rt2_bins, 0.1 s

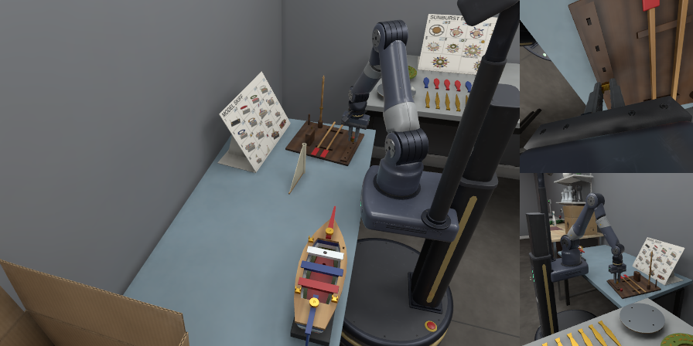R 234 -354 800, -1 0 -100, 98 -21 -1, 15. Base. Camera 234 1110 1788, 23 -74 -64, -97 -26 -4

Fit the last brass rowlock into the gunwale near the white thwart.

0 132 148 133 128 128 129 254 128 128 128
